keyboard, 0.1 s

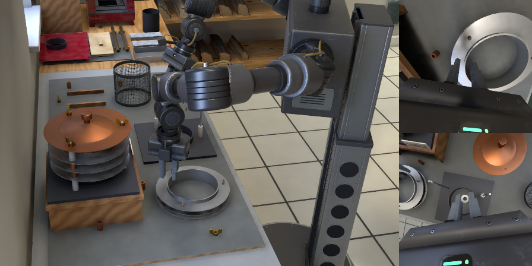R -80 817 1585, -40 87 -30, -60 0 80, 15. L -58 948 1287, 0 100 0, 97 0 -24, 24. Base. Camera 1019, 2 53 85, 100 -3 0

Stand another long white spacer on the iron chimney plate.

R> d3 r6 s22 q1 x15
